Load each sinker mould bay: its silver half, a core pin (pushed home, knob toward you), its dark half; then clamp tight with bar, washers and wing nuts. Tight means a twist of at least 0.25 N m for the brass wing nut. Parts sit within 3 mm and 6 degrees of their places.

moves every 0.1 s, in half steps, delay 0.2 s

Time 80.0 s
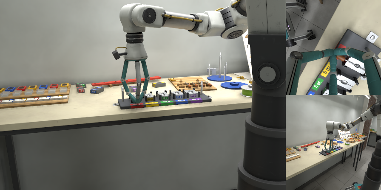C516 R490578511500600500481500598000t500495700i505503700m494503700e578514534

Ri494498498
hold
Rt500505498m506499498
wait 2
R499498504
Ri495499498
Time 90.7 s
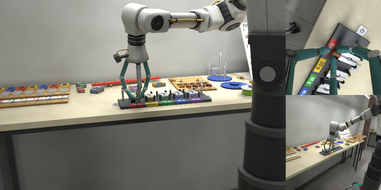C516 R490578515496598520482479596017t500485699i513507699m487508700e576508538

hold
hold
Rt500504500i497498501m503498501
hold
Ri497498500m504498500
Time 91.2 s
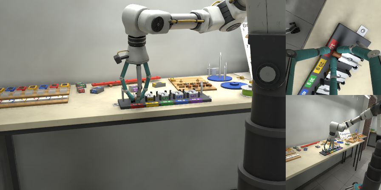C516 R490578515496598520482479596016t500486699i513507700m488507700e576508538

Ri495498499m505497499
Ri494498499m506497498
Rm506496498
Ri493498498m507497497
Ri492498497
Ri491498497m508498497
Rm508499498
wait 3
R501498496
R502496494
R501496491
R501496491
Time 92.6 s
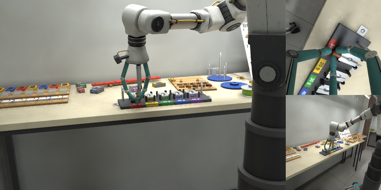C516 R490578515496598520482479596010t500489699i511506701m490505700e576508538

R501496491
hold
hold
hold
